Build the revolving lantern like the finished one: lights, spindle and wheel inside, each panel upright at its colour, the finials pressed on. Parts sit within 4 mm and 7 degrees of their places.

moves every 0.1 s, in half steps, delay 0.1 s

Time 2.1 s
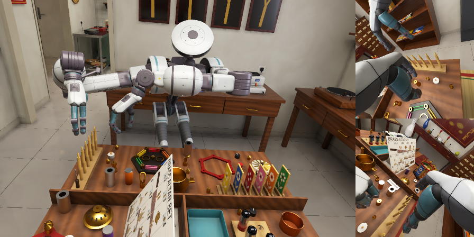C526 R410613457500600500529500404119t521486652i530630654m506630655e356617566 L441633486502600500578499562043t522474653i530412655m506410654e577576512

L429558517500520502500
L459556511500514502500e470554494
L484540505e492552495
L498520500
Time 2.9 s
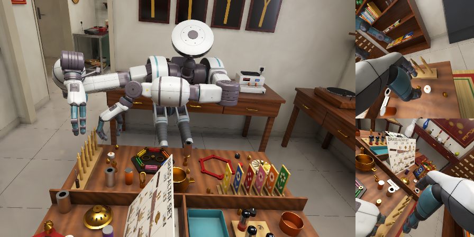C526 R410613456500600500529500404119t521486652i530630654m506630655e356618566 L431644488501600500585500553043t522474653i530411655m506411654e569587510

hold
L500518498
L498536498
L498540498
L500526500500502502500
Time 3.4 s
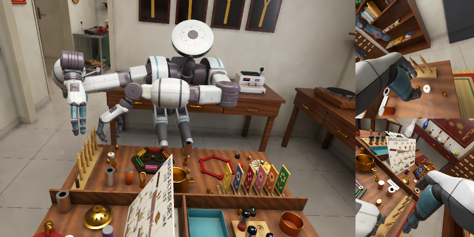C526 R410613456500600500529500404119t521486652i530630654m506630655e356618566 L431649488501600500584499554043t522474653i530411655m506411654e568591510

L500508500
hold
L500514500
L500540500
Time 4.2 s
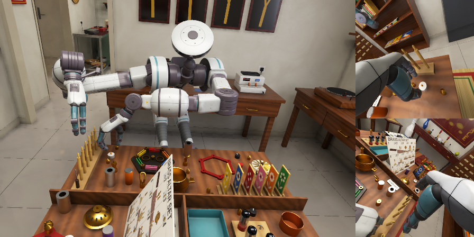C526 R410613456500600500529500404119t521486652i530630654m506630655e356618566 L431661488500600500585500553043t522474653i530411655m506411654e569603510

L500500502498500500500
hold
hold
hold
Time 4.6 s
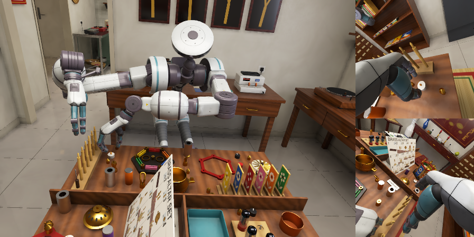C526 R410613456500600500529500404119t521486652i530630654m506630655e356618566 L431661488500600499585501553043t522474653i530411655m506411654e569603509

L496512502
L493524509
L493538511e494546504
L496544506e496566506
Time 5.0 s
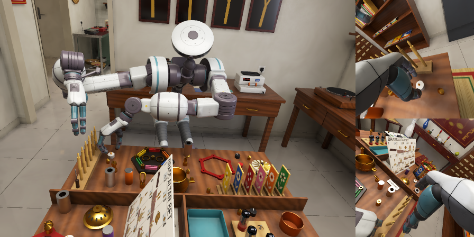C526 R410613456500600500529500404119t521486652i530630654m506630655e356618566 L430666489500600499585500553043t522474653i530411655m506411654e568607510

L498546502e496560506
L500538500500498500500
L500520500
hold
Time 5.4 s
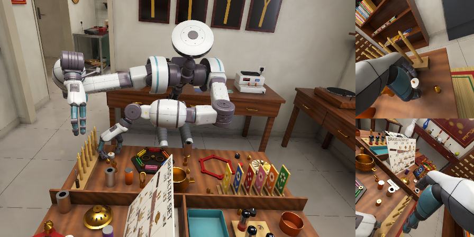C526 R410613456500600500529500404119t521486652i530630654m506630655e356618566 L430673489500600499584500554043t522474653i530411655m506411654e567616511

L500500500
hold
Lt500494500i500503500m500503501
Lt499495501i502503501m499503501
Lt499495500
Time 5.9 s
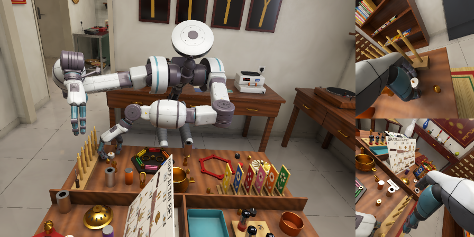C526 R410613456500600500529500404119t521486652i530630654m506630655e356618566 L430673489500600499584500554039t522471653i530412655m506412655e567616511

Lt500494500i501503500m500503500
Lt501493500i500503500m500504500
Lt501494500
Lt501494499i500503500m500504499
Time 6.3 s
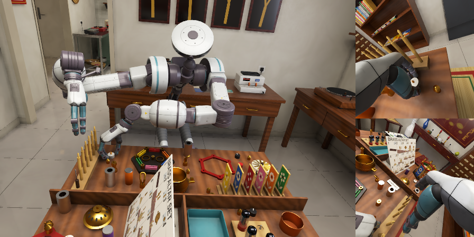C526 R410613456500600500529500404119t521486652i530630654m506630655e356618566 L430673489500600499584500553029t522465654i531415656m505416655e567616511

Lt500491498m500504499
Lt499491498i499503500
hold
hold
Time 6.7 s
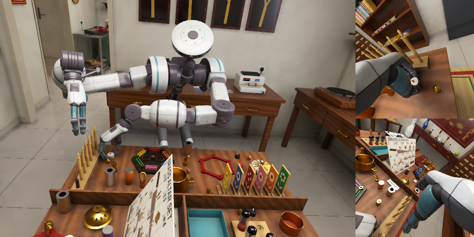C526 R410613456500600500529500404119t521486652i530630654m506630655e356618566 L430673489500600499584500553026t522462654i531415656m505416656e567616511

Lt500493499m501505499
hold
L500498500
L500482500
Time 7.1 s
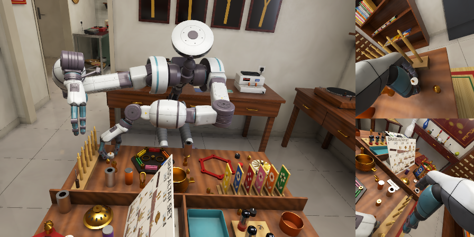C526 R410613456500600500529500404119t521486652i530630654m506630655e356618566 L430673489500600499584501553026t521462654i531416656m505416656e567616511

L502460500
L506430500500494500500e506460496
L516410499502486500500e512450495
L536402498502476500500e526442494
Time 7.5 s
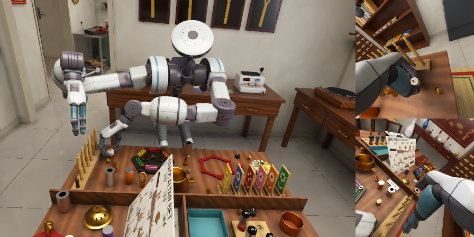C526 R410613456500600500529500404119t521486652i530630654m506630655e356618566 L430663489500600499583501556026t521462654i531415656m505416656e569609510

L562408494500470500500e544444495
L592424490500464500500e568432497
L611444489500458500500e586414504
L625468488502454498500e595430510
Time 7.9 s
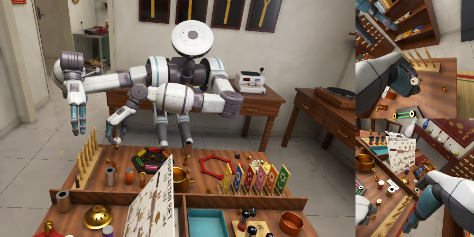C526 R410613456500600500529500404119t521486652i530630654m506630655e356618566 L444646488499600500569501573026t521462654i531415656m505416656e582595510

L631486487502454498500e595460514
L631506487502454498500e593510514
L629518485500456498500
L619538488502460498500
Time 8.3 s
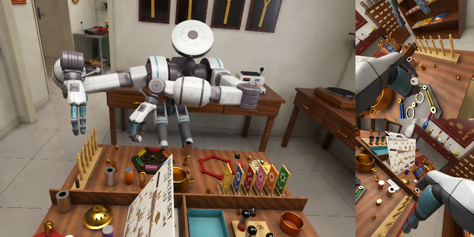C526 R410613456500600500529500404119t521486652i530630654m506630655e356618566 L471643487499600500542501591026t521462654i531415656m505416656e601594513

L605554489502464498500
L576574493502470498500e547534515
L550582495500478496500e525536508
L524576498500486496500e508536503
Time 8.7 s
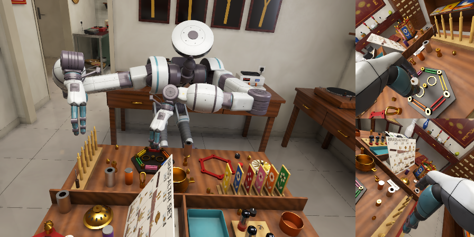C526 R411613456500600500529500404119t521486652i530630654m506630655e356618566 L490655485498600500519500598026t521462654i531415656m505416656e612601517

L510560499500492498500e496530500
L502530500e496514500
hold
hold
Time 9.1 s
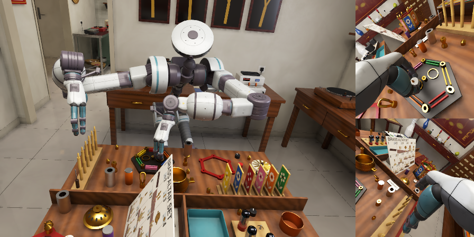C526 R410613456500600500529500404119t521486652i530630654m506630655e356618566 L492665485500600500514500599026t521462654i531415656m505416656e612605517

hold
hold
L500502500
L500504500502500498500
L500508500
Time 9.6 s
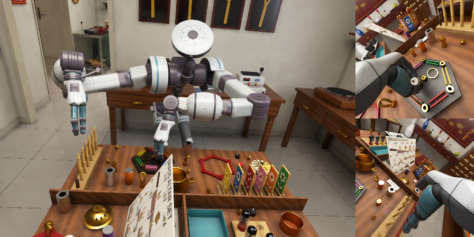C526 R410613456500600500529500404119t521486652i530630654m506630655e356618566 L492665485500600500514500599026t521462654i531415656m505416656e612605517

L500512500
L500514500
L500512500
L500510500
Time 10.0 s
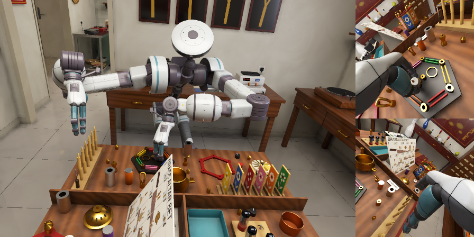C526 R410613456500600500529500404119t521486652i530630654m506630655e356618566 L492667485501600501514499599026t521462654i531415656m505416656e612606517

L500510500
L500500500
Lm500502500
hold
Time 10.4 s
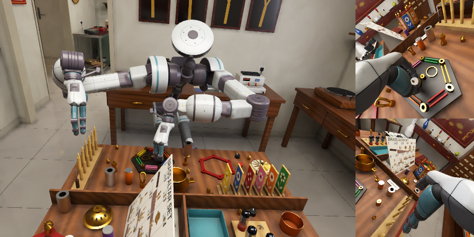C526 R410613456500600500529500404119t521486652i530630654m506630655e356618566 L492668485501600500514500599026t522463654i531416656m505416656e612607517

hold
hold
hold
L500492500
L500484500
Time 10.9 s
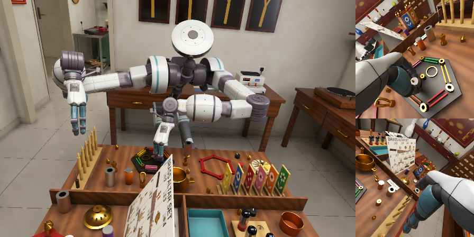C526 R410613456500600500529500404119t521486652i530630654m506630655e356618566 L492667485501600501514499599026t521462654i531415656m505416656e612607517

L500486500
hold
hold
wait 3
L500502502500500502500
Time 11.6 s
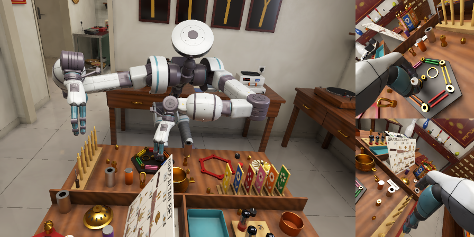C526 R410613456500600500529500404119t521486652i530630654m506630655e356618566 L492666485501600500514499599026t521462654i531415656m505416656e612606517

L500506502
L500510502
L500510500498500500500
L500510500
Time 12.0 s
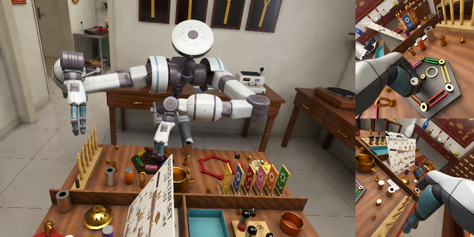C526 R410613456500600500529500404119t521486652i530630654m506630655e356618566 L492667485500600500514500599026t521462654i531415656m505416656e612607517

L500510500
L500510500
L500508500
L500500500m500502500
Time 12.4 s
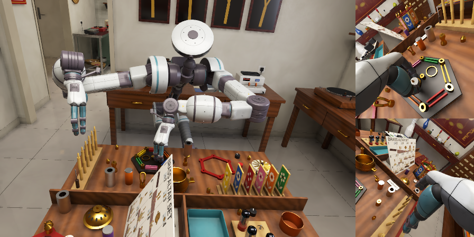C526 R410613456500600500529500404119t521486652i530630654m506630655e356618566 L492669485500600499514501599026t521462654i531415656m505416656e612608517

hold
hold
L500500500
hold
hold
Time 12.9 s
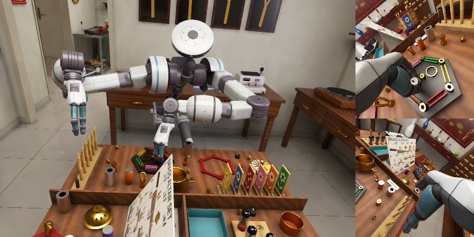C526 R410613456500600500529500404119t521486652i530630654m506630655e356618566 L492668485500600500514500599026t521462654i531415656m505416657e612608517

Lt500496499i500502499m500502499
L500498498t500499500i500501500m500501500
L500498496t500501500i500499500m500499500
L498498496
Lt500501500i500499500m500498500
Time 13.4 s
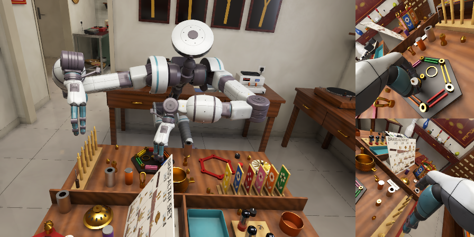C526 R410613456500600500529500404119t521486652i530630654m506630655e356618566 L492668485500600500514500599029t521464654i531415656m505415657e612608517

L500500498i500498500
Lt500503500i500496500m500496500
Lt500508499i500496499m501495499
Lt500509499i499498499m501497499
